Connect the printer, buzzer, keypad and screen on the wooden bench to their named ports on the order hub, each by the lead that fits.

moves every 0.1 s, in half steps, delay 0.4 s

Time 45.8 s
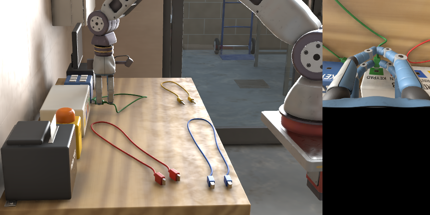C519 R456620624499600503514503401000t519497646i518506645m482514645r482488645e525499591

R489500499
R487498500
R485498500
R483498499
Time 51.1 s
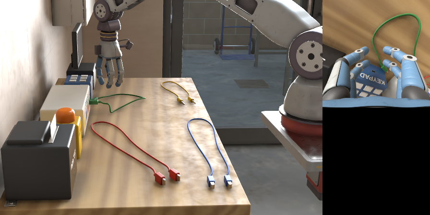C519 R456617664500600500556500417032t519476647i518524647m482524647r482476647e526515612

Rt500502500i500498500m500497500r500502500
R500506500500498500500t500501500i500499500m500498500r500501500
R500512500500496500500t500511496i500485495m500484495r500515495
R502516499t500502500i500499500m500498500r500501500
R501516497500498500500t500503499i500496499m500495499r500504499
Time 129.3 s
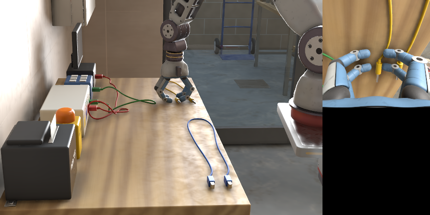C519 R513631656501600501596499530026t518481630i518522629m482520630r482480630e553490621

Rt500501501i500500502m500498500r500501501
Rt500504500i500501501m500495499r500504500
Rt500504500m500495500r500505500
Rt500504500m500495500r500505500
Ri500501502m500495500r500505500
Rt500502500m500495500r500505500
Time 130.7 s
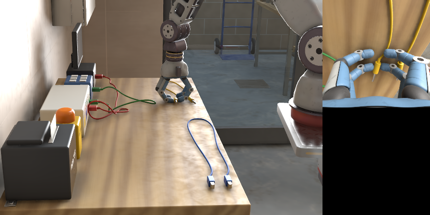C519 R512631656500600501595499530018t518489631i518523629m482515631r482486631e553490621

Rt500502500
Rt500503500
hold
Rt500502500
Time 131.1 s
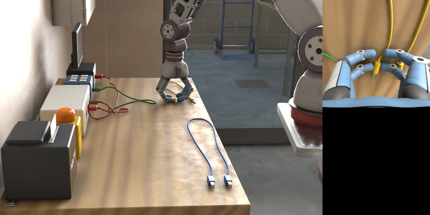C519 R512631656500600501595499530015t518492631i518523629m482515631r482486630e553490621

Rt500503500
hold
Rt500503500
Rt500500498i500497500m500495498r500504498
Rt500507494i500486495m500484492r500515492
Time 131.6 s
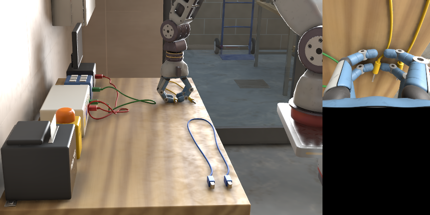C519 R512631656500600501595499530011t518496631i518523629m482515631r482486630e553490621

Rt500514488i500474487m500474482r500526483
Rt500517485i500470481m500469475r500531475
Rt500514488i500475484m500469475r500531475
R500498500t501515488r500531476
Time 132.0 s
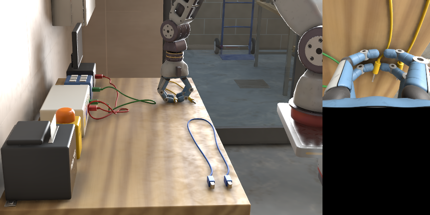C519 R513631656500600501595499530007t518499629i518522629m482514630r482487630e553490621

R500486500i500475483
R500474500t500515487i500474482m500468475r500531476
R500462500t500516486
R500460500
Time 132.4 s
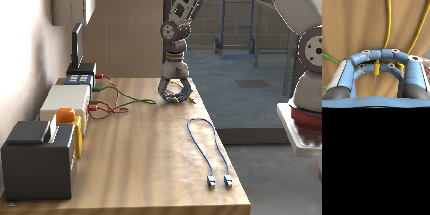C519 R512631656500600501595499530000t518504626i518514626m482512629r482489628e553490621

R500472500r500532476
Ri500473481
hold
Rm500467474r500532475
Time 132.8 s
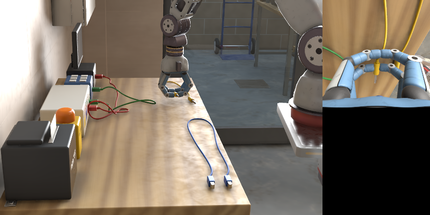C519 R512625656500600501595500530000t519504627i518514627m482512629r482489628e555487619

R498496498500498500500t500516485
R492482490500488500500i500473480
R486468480500476500500
R475466465500454500500
R469470451500434500500
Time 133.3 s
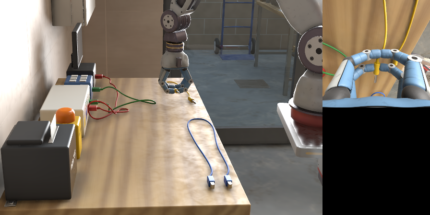C519 R512623656500600501595500530000t519504627i518514628m482512629r482489629e557485618

R467480443500424500500
R469488443500422502500
R471494443500422502500
R473496443500422500500
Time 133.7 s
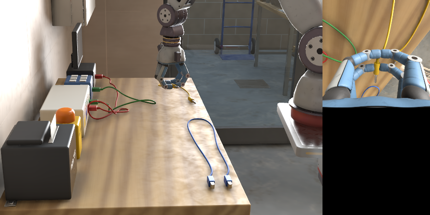C519 R509618652500600501588500547000t519504627i518514628m482512630r482489629e558482614

R475498443498422500500
R479498442498422500500
R483498444500422502500i500474480
R483498446500420502500t500512488i500478485m500470479r500529480
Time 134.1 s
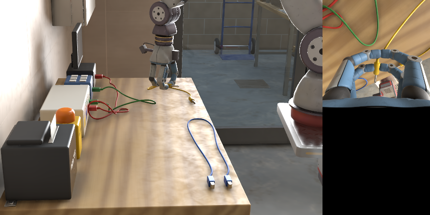C519 R502614638499600501542500591000t519504627i518514628m482512630r482489629e556480606

R485498448498420500500t500509491i500483489m500475484r500524485
R487500448498422500500t500505494i500489493m500479488r500520489
R489500448498422500500t500501498i500496497m500485492r500514493
R491500450498420500500t500497501i500502501m500490496r500509497
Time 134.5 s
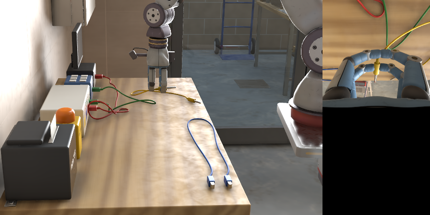C519 R497614626498600500485500599000t519504627i518514628m482512630r482489629e554479600

R491502452498420500500t500495502i500506502m500494497r500505498
R493500454498420502500i500506502m500494497
R493502456498420502500t500502499i500498499m500488494r500512494
R493500458500420500500t500512491i500482489m500476483r500524483
